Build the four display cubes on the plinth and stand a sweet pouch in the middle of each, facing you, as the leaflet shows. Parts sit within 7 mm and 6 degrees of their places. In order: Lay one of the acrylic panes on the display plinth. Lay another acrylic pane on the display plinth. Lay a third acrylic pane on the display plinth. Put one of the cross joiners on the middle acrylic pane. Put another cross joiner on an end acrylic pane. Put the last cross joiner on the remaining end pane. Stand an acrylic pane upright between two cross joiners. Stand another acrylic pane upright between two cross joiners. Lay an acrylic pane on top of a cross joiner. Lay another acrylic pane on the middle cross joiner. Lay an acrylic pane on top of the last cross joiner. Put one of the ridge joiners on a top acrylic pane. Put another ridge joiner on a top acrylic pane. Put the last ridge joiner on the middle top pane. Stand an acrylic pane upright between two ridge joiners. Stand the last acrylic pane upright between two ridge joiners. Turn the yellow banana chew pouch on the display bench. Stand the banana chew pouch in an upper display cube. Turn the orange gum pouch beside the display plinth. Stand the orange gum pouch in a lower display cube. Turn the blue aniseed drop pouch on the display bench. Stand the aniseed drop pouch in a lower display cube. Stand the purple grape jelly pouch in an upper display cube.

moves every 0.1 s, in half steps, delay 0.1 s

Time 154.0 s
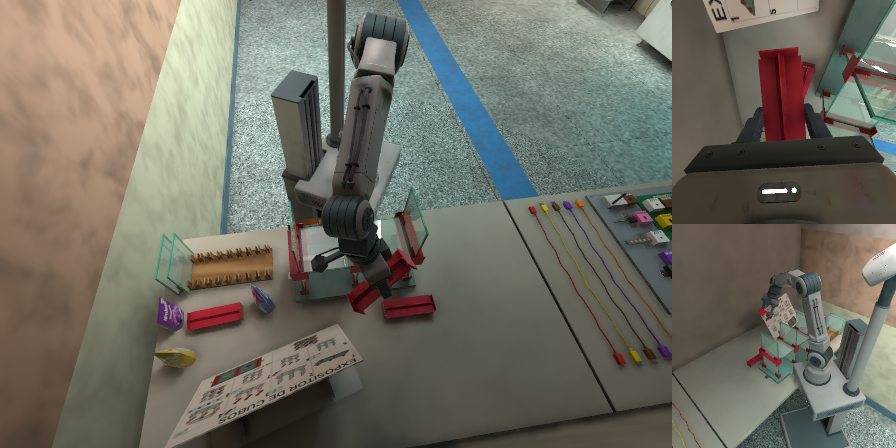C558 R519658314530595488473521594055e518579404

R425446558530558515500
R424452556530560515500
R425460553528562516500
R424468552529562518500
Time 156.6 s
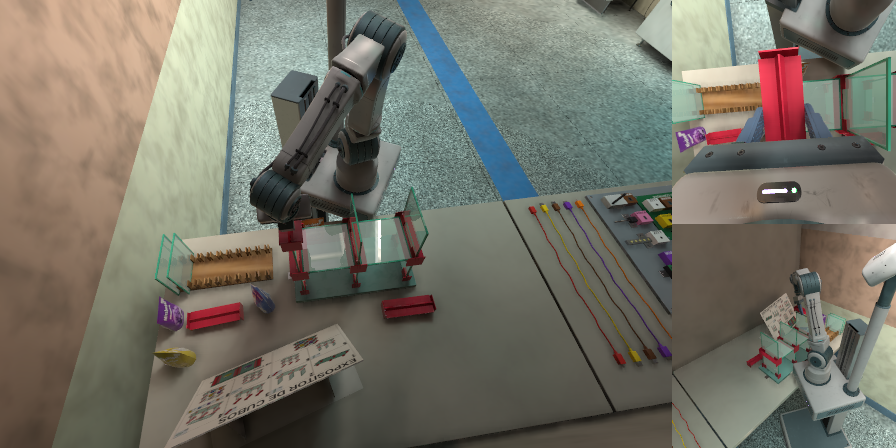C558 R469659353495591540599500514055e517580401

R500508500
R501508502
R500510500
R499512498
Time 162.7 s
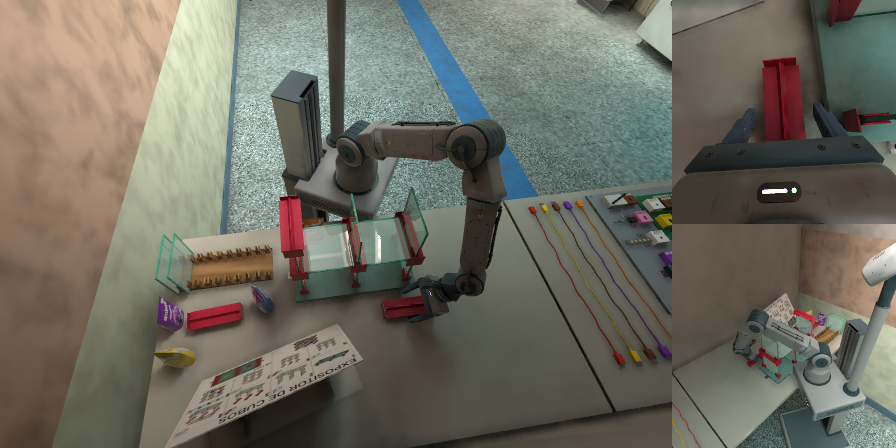C558 R552740322442581493488500599082e574620376

hold
R500500500
R500500500500500500460
R500500500500500500460
R500500500500500500460
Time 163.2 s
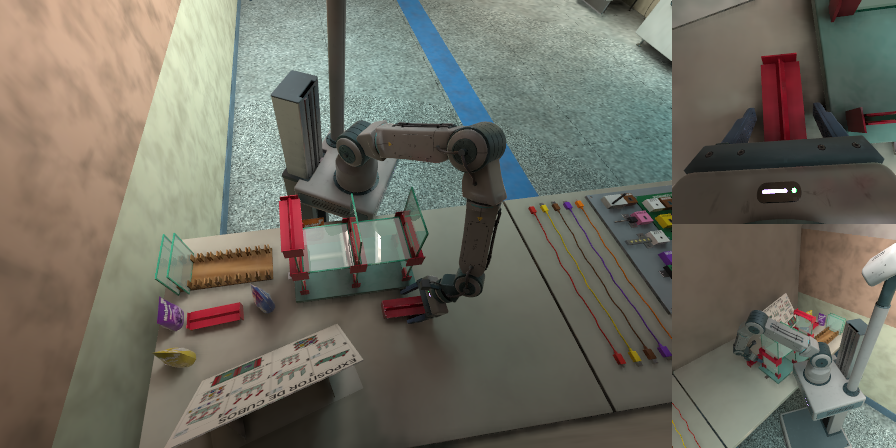C558 R552741322442581493488500599081e575622375

R500500500500500500460
R500500500500500500490
R500500500500500500490
R500500500500500500490
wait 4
R500474500
R501448502502498499500
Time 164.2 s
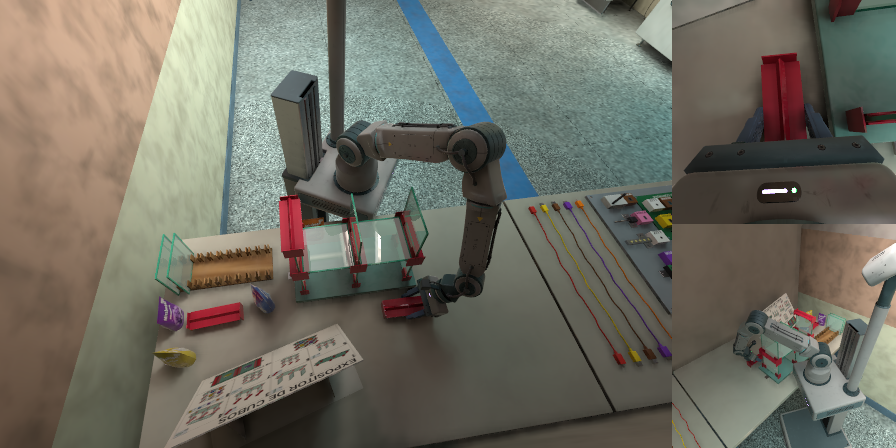C558 R552740322442581493488500599055e574621376

R511428503508492502500e473454518
R526424505517486509500e477462516
R553424515519478509500
R574428531520472507500
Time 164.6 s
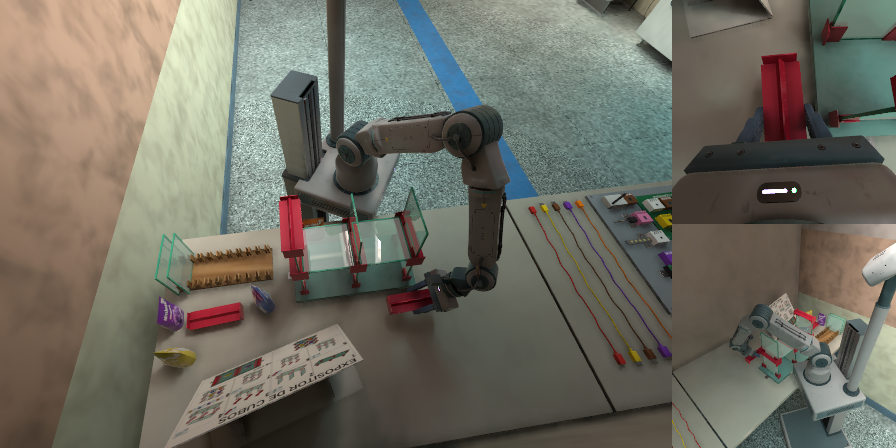C558 R556726323440580495481492598055e570614379

R584430548521468504500
R586434561522462501500
R581436571521458497500
R575436581519454493500
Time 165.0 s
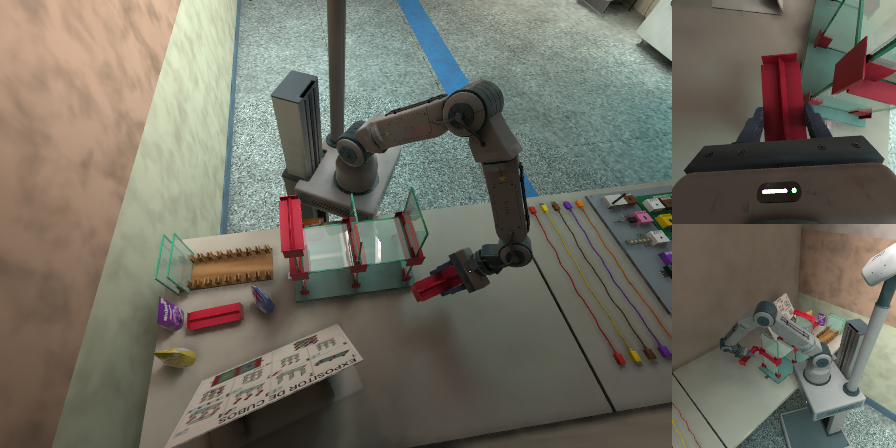C558 R573712333440580491457477587055e570606388

R569436587517452493500
R566438589515448494500
R562440591515446494500e455450558
R562442594512444493500e451454554
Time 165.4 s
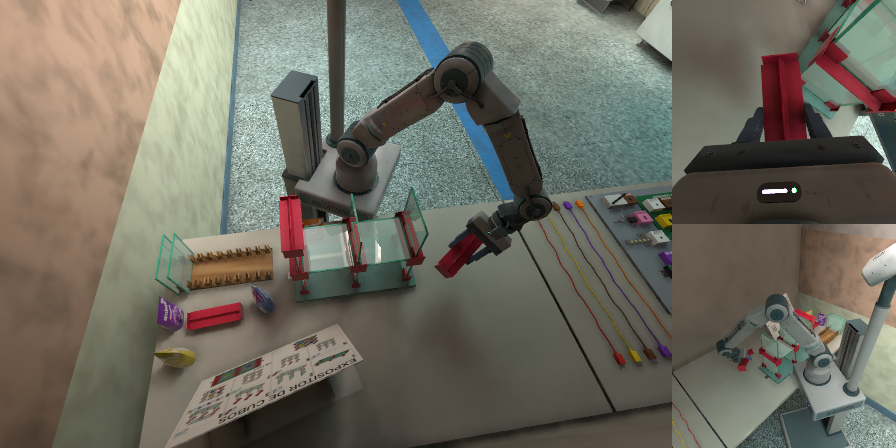C558 R589698354451585479425471559055e561592405

R562442594509442492500
R563444595508440493500
R564442597504438495500
R563442595502436496500
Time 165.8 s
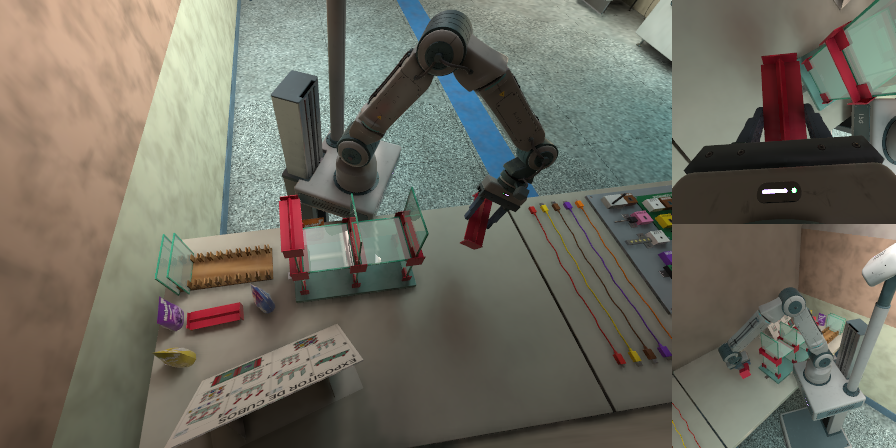C558 R600687371465588467407472525055e554586413

R563440595500436496500
R564442594500438496500
R566440593497440495500
R567440595495442496500
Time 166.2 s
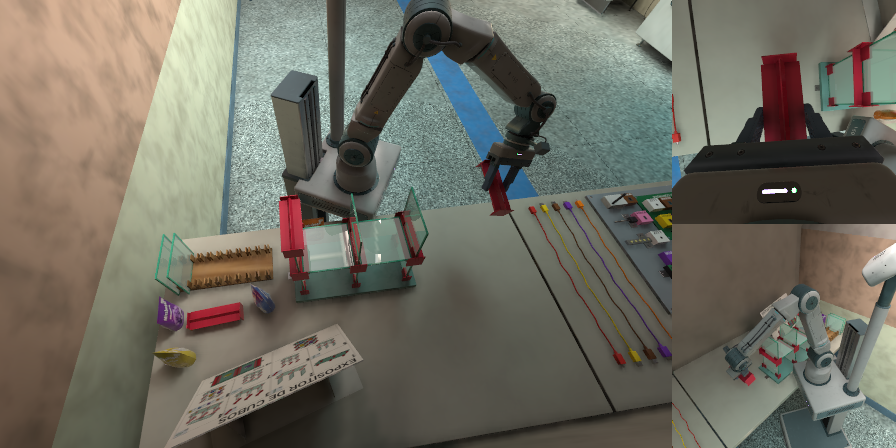C558 R613675391486588456405475481055e545581423

R565438596494446494500
R566440598495450491500
R565440599497456488500
R559442602500464484500
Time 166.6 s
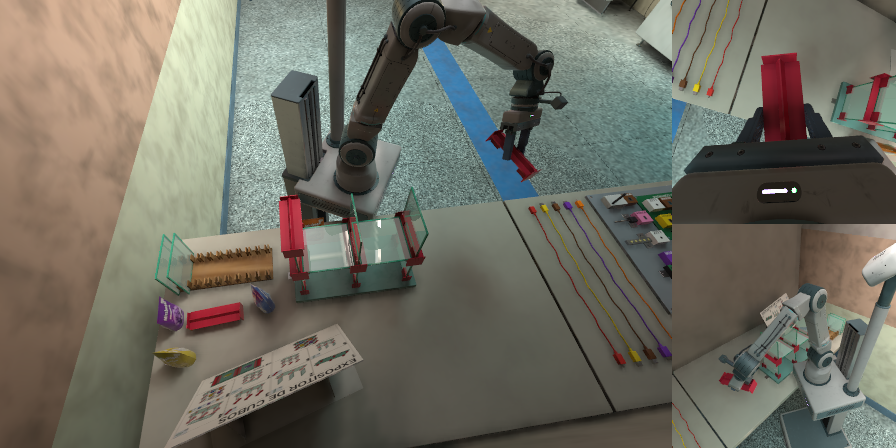C558 R629661414511587451419479445055e540579430

R554442608502468483500
R548444611503468482500
R540446613503468482500
R533448615504470484500
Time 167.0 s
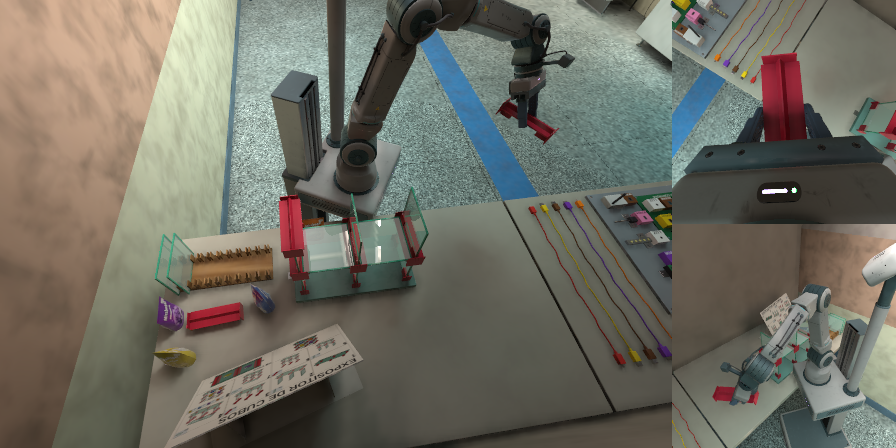C558 R639649437533585458432490427055e539579433

R525450618505472485500
R519456612504474486500
R510466592503478489500
R503478565504482491500
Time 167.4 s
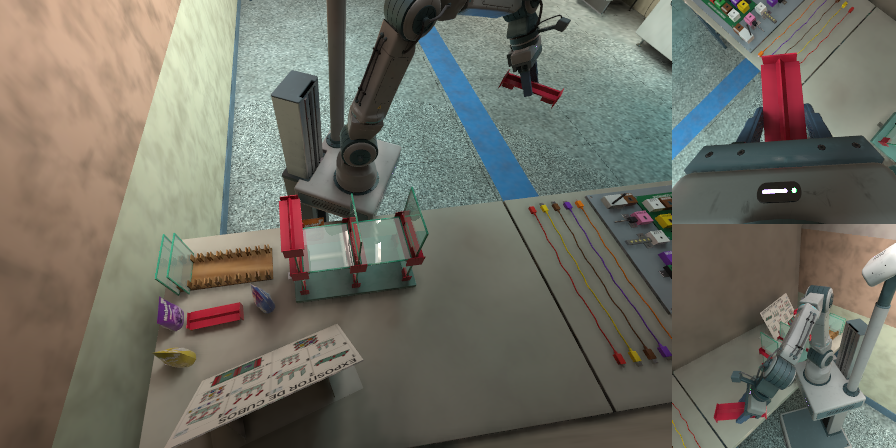C558 R642640459547582467446498416055e538579436

R500490535
hold
hold
hold
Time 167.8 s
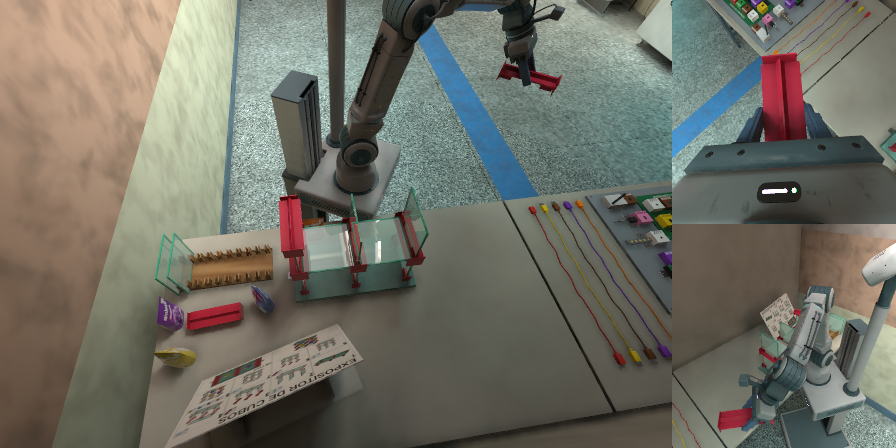C558 R642639464550581471450500414055e538579437

hold
hold
B498500500
B491500500
B481500500
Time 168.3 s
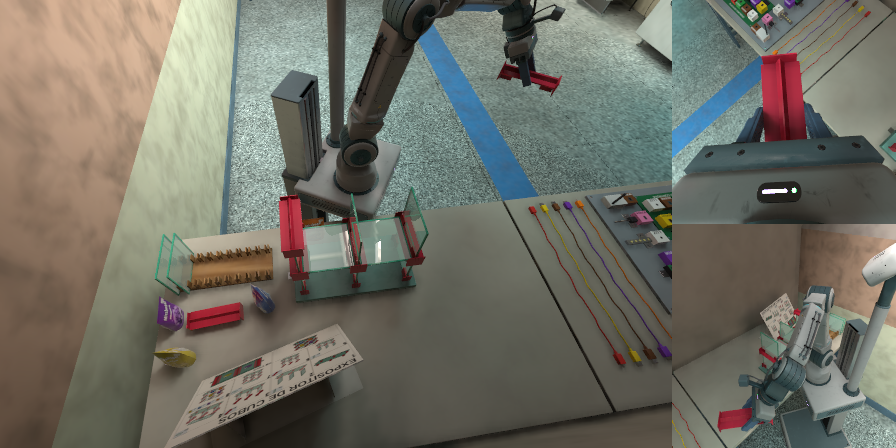C558 R642639464550581471450500414055e537579437

B470500501
R497496502499498498500 B460500502
R498498501 B451500502
B444500502
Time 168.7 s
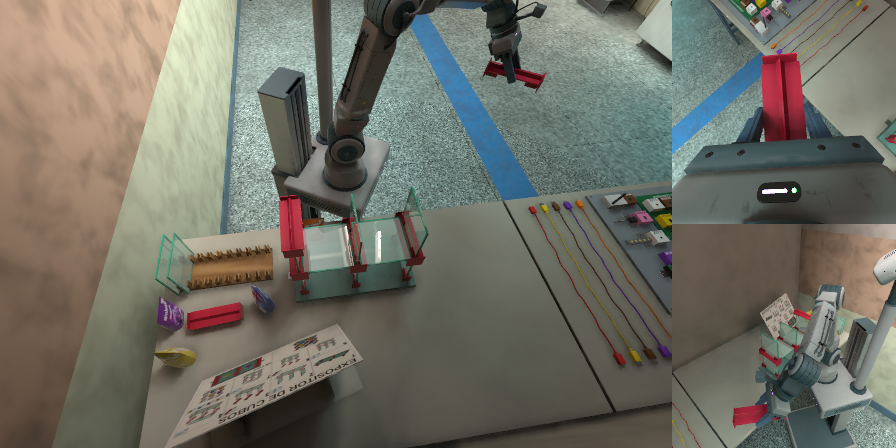C558 R630639469551581471450500413055e527579441

B438500501
B434500501
B431500501
B429500501
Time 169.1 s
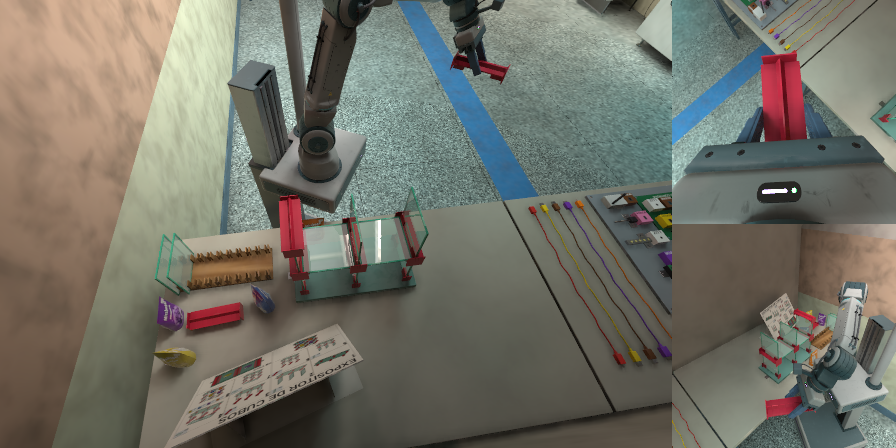C558 R606639479551581471450500413055e504579451

B428500501
B430500500
B433500500
B438500500
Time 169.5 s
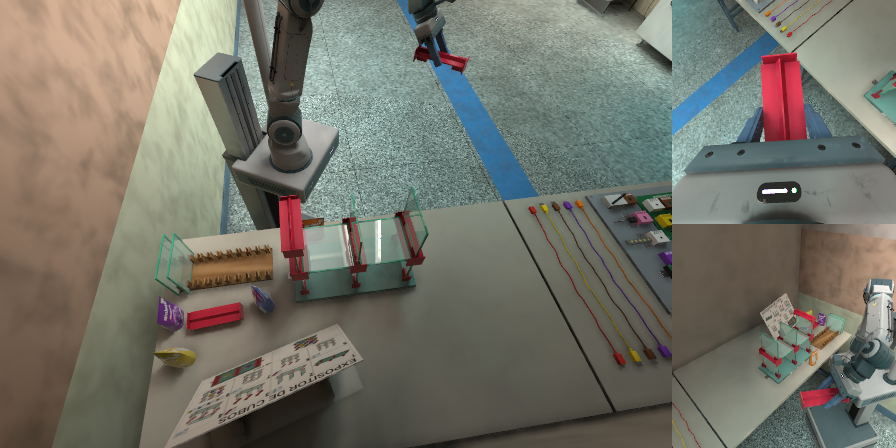C558 R578639491551581471451500413055e477579462

B444500500
B452500500
B460500500
B469500500
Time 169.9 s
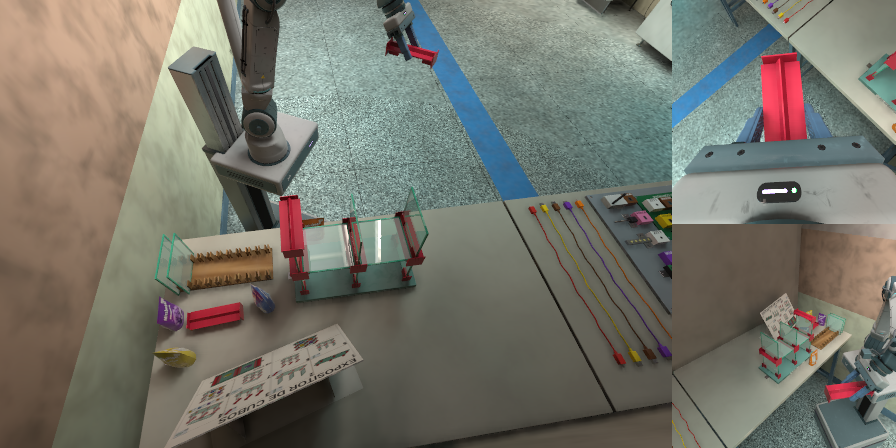C558 R557639500551581471451500413055e455579471

B479500500
B490500500
B498500497
B501500490
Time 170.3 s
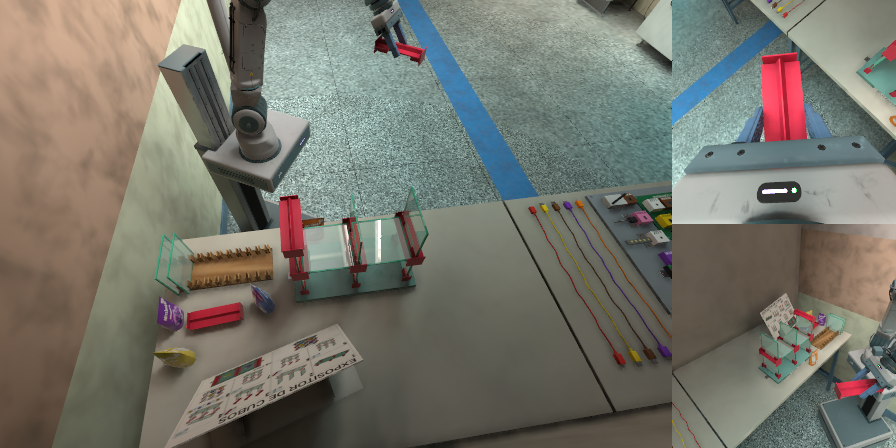C558 R550639503551581471451500413055e446579475

B500500480
B500500469
R498498497 B500500460
B500500453
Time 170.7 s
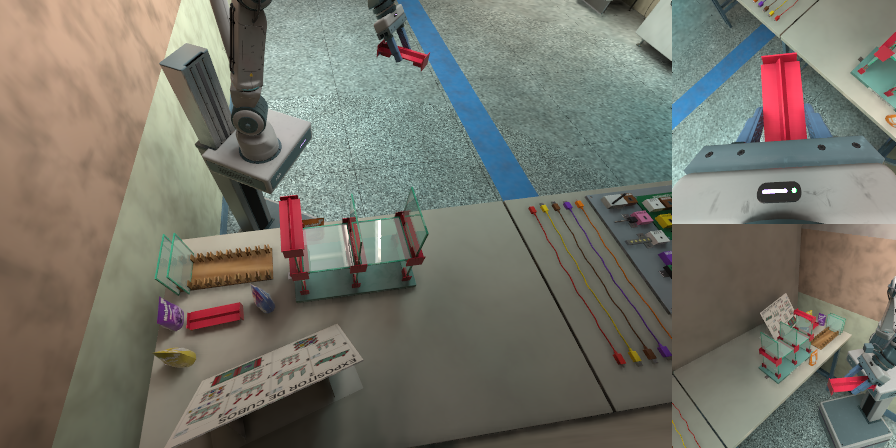C558 R552639494549581468446500416055e446579473

R501500497500502500500 B500500446
B500500439
B500500433
R501500497 B500500427
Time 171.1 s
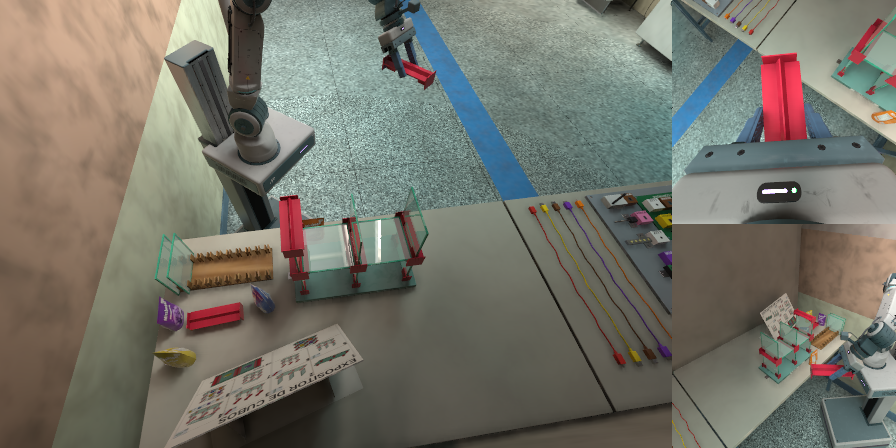C558 R554639467542581459430500428055e445579466

B500500423
B500500418
R499500498 B500500415
B500500413
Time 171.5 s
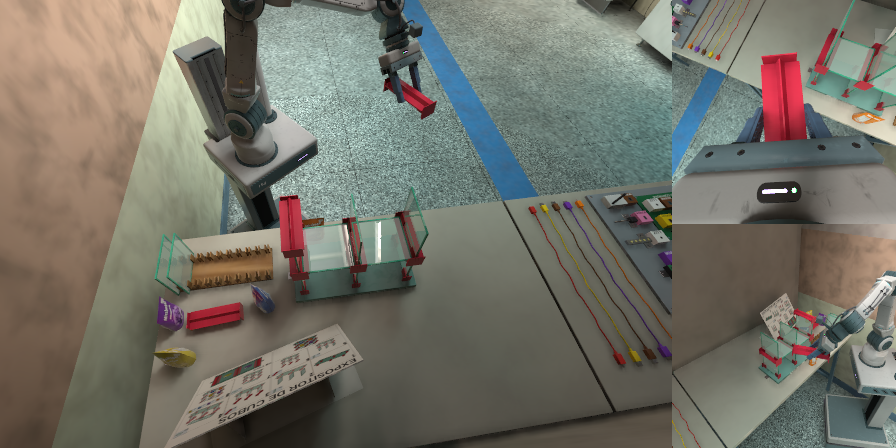C558 R549639438533581451418500443055e443579460

B500500413
B500500413
B500500415
B500500417
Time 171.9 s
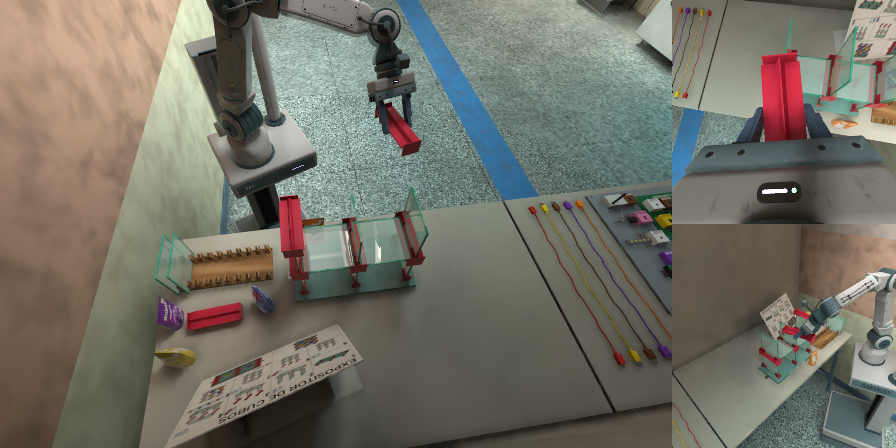C558 R536639405520581445406500465055e438579452

B500500420
B500500424
B500500430
B500500436
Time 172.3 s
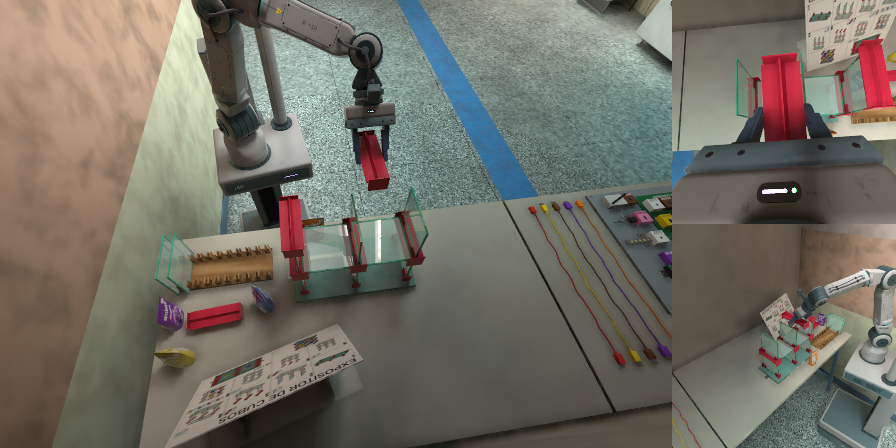C558 R514639376506581442401500490055e431579445

R501498502 B500500443
B501500450
B501500459
R501500502 B500500468
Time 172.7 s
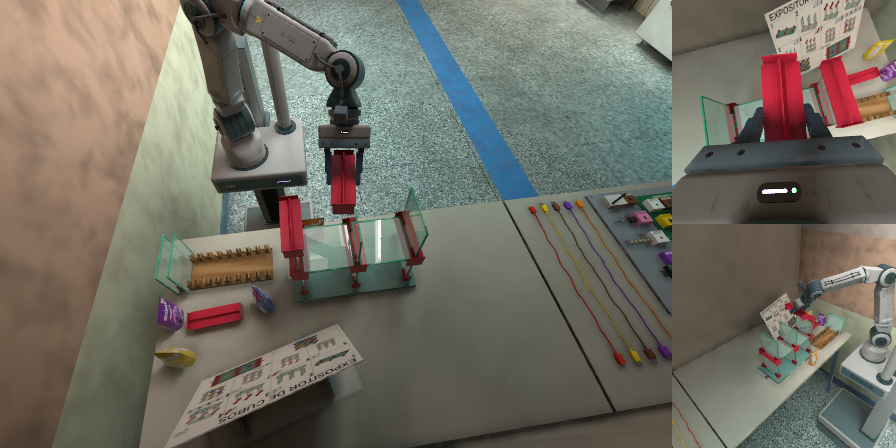C558 R500639362498581441400500503055e427579442

B500500477
B500500486
R501500502
hold
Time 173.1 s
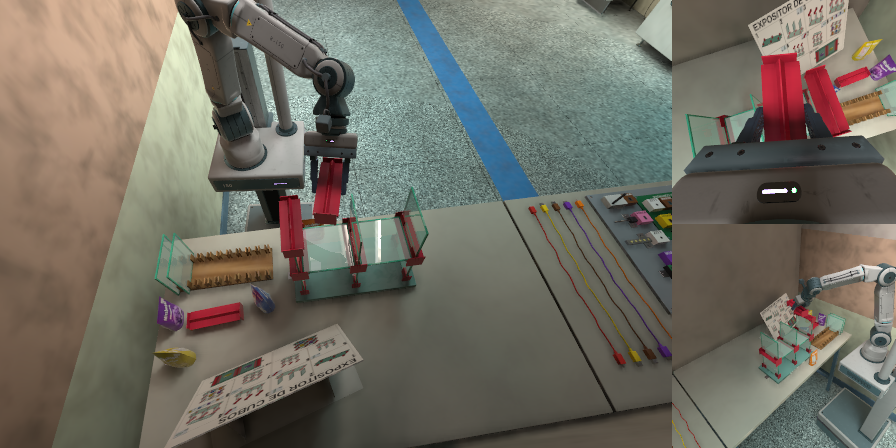C558 R493639357494581441400500509055e425579441

hold
hold
hold
R522504494502498499500
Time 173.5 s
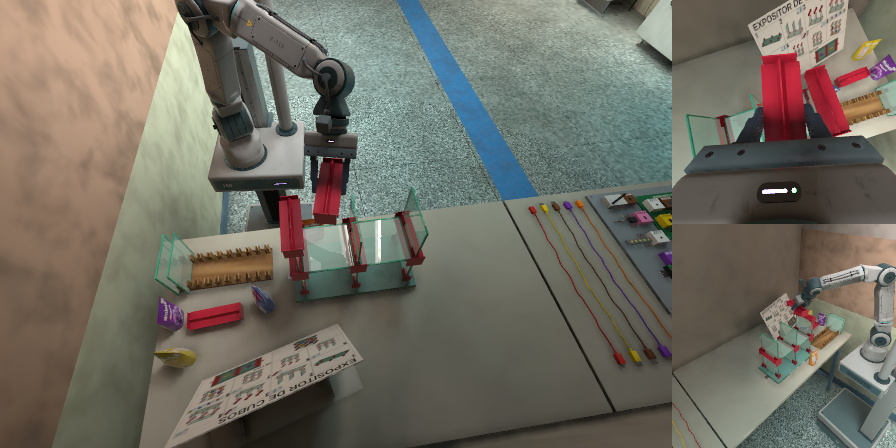C558 R494639357494581441400500509055e425579441

R550508490503494498500
R580518486507492496500
R597524487507488496500
R609530497508486498500
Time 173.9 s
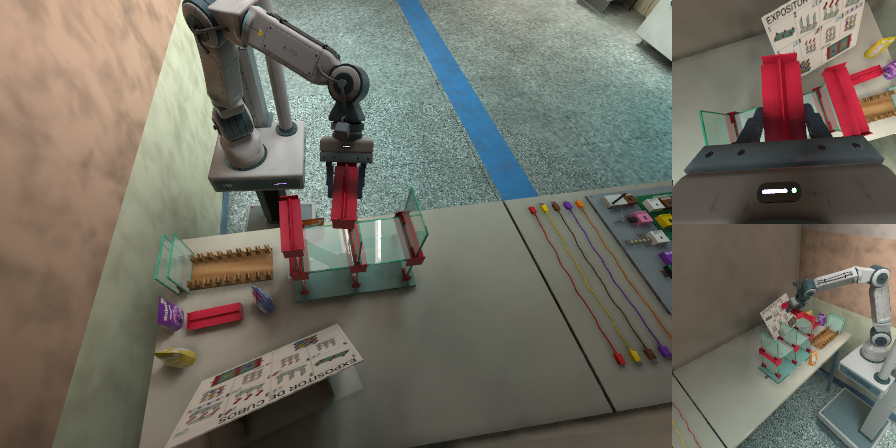C558 R505641355498583444400501505055e430581435

R616534504506486499500
R620534511503486501500
R618530517498486501500
R615522523496486500500
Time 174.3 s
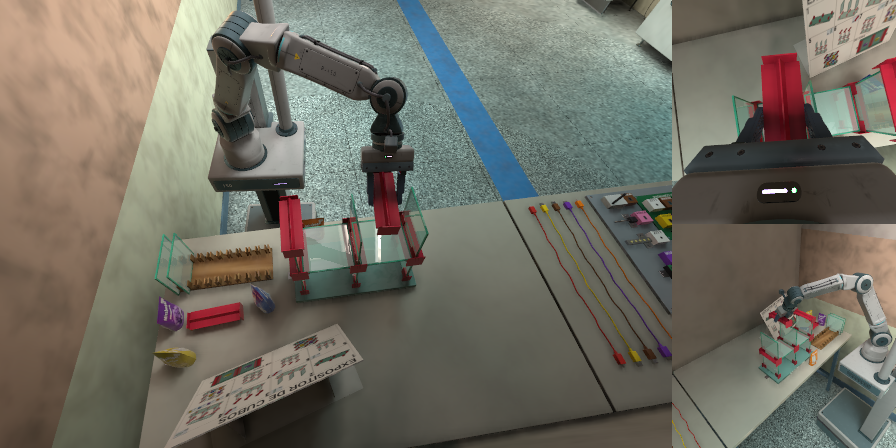C558 R533649357504585447400501494055e449593422

R607516525491488501500
R587518521491490501500
R560524516491494501500
R530530508495496499500
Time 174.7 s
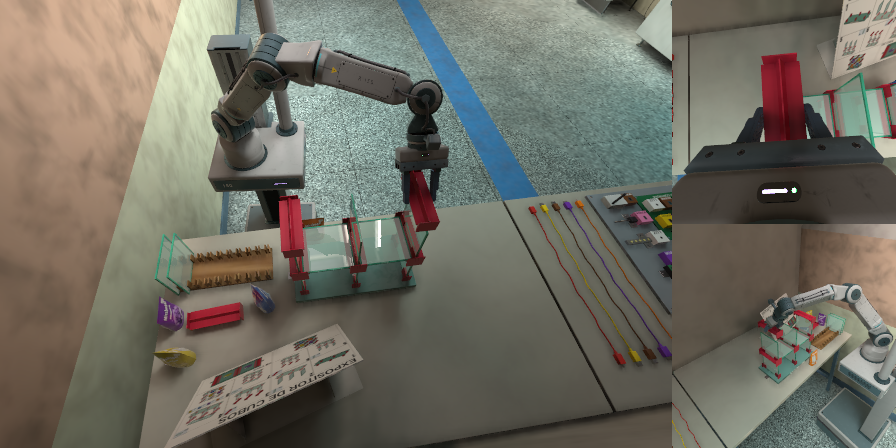C558 R550653361507582444401499487055e461600421

R509532504
R498524501
hold
hold
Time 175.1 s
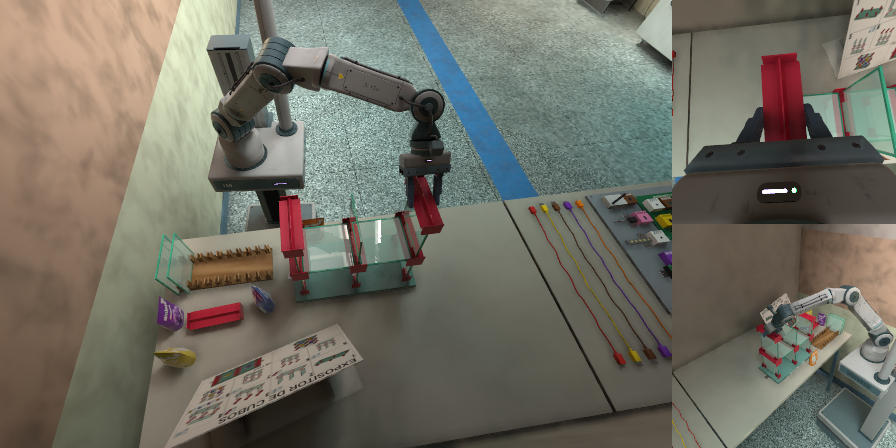C558 R552659362508581442401500486055e464602421

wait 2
R500500500
R499502503
R499504503500498500500
R498506501
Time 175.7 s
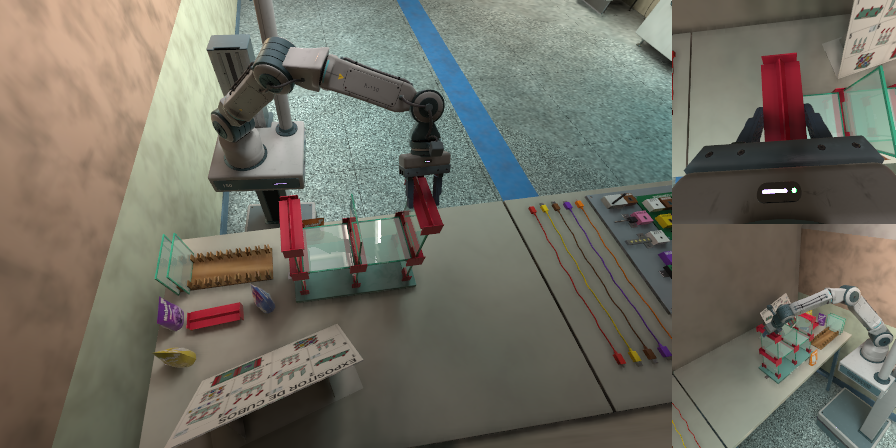C558 R552659362508581442401500486055e464602421

R498506501
R498508501
R498510501
R500512500
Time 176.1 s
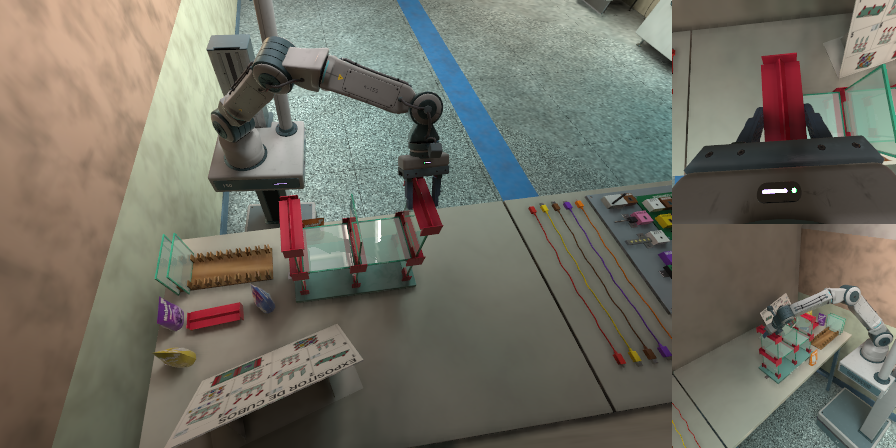C558 R552660362508581442401500485055e463602421

R500512500
R500512500
R500510500
R500510500
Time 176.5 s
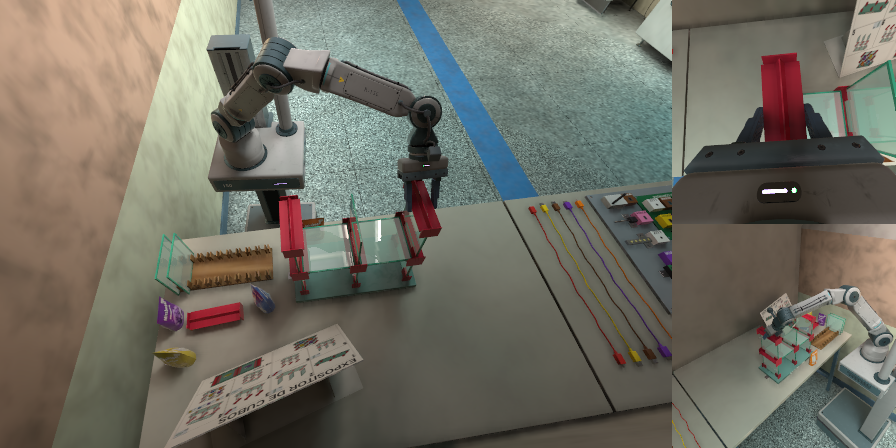C558 R552663362508581442401500486055e464602421

R500512500
R498512501e499504494
R498512501e498504492
R500510500
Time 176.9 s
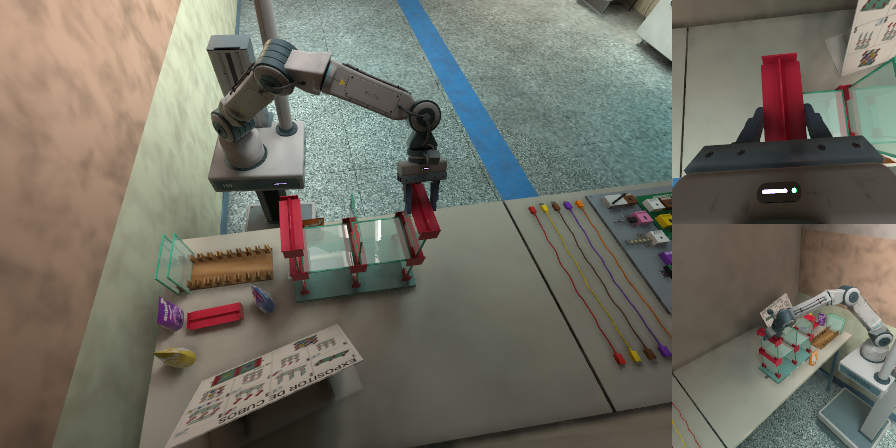C558 R552665362508581442401500486055e464603421

hold
hold
R498502501
hold
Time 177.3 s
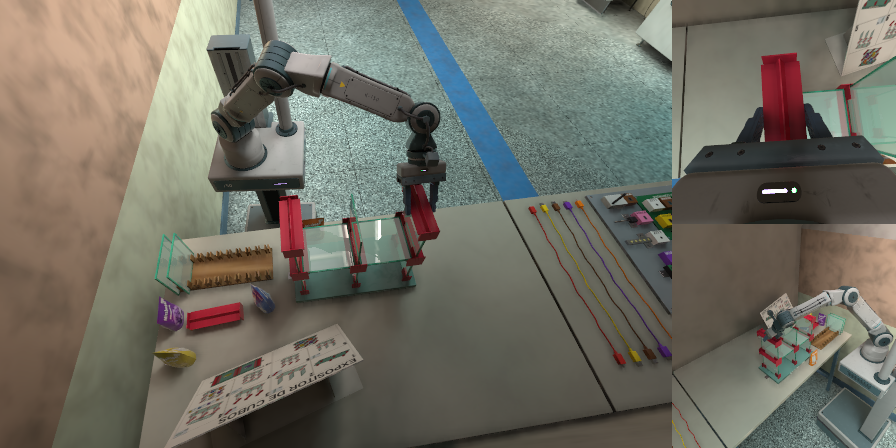C558 R552666362508581442401500486055e464603420

hold
R500502500500500500521
hold
hold
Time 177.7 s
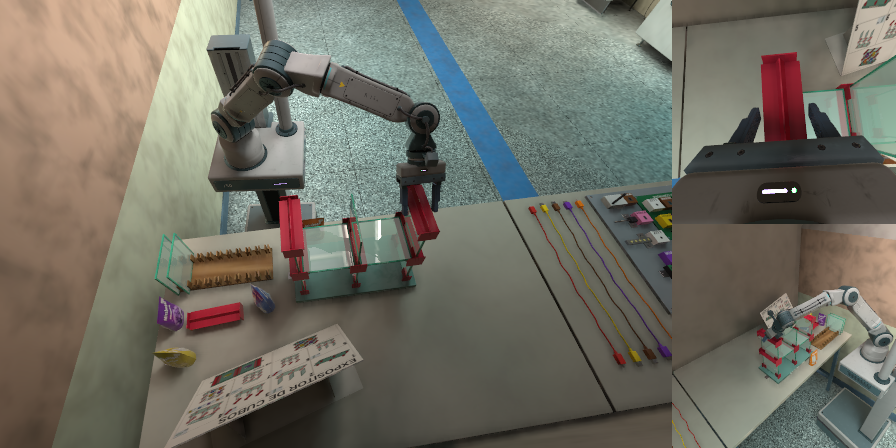C558 R552667362508581442401500486076e464603420

hold
R500494500
R500474500
R498450501
R495436499500502500500
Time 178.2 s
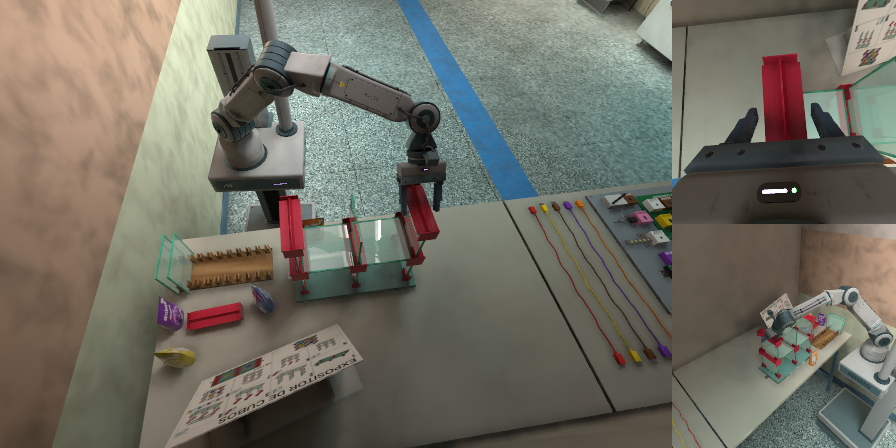C558 R552665362508581442401500485076e464603420

R486436496502502499506
R465440488503506498500
R437440479504510495500
R411440471506514494500
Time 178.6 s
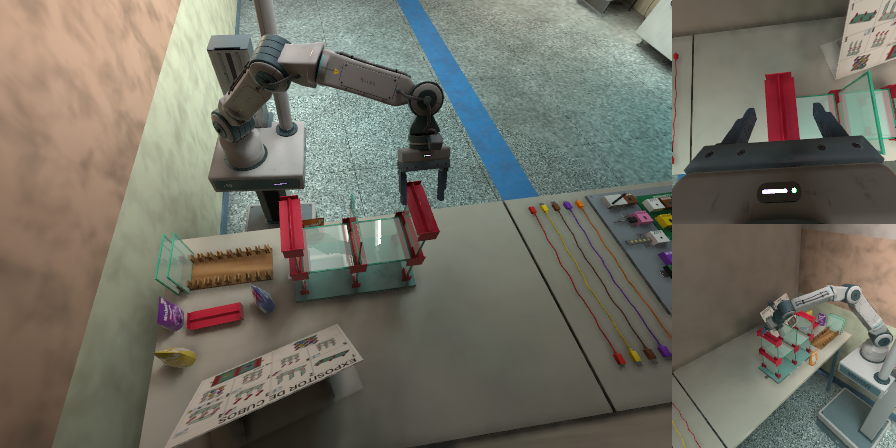C558 R548651361508582443401501489082e458598422

R395442466508516493500
R386450463509520492500
R383458462511522491500
R380468461512524493500
